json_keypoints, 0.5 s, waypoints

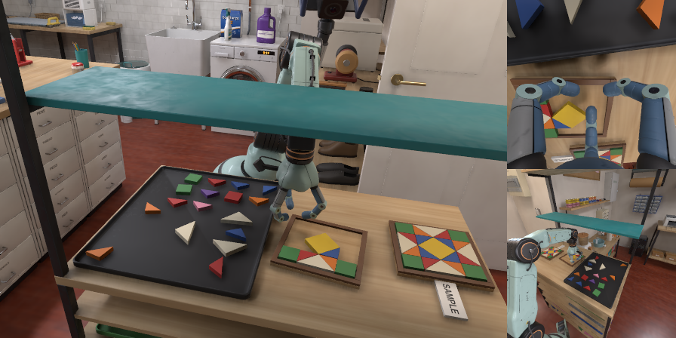R 358 -363 44, -1 2 -100, 10 100 2, 38, tips 0 -27 133, 23 13 133, -23 13 133. Base. Camera 776 -973 547, -59 66 -47, 73 69 4
{"arm": {"points": [358.8, -365.5, 164.2, 354.7, -391.8, 43.7, 360.4, -334.0, 44.9], "thumb": [0.0, -27.3, 132.7], "index": [23.4, 13.3, 132.9], "middle": [-23.4, 13.2, 132.9]}, "base": [0.0, 0.0, 0.000]}

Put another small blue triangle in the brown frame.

{"arm": {"points": [165.7, -329.0, 165.3, 152.4, -353.6, 45.0, 179.6, -302.6, 45.5], "thumb": [0.0, -26.9, 132.7], "index": [23.2, 12.7, 132.8], "middle": [-22.9, 13.0, 132.9]}, "base": [0.0, 0.2, 0.000]}
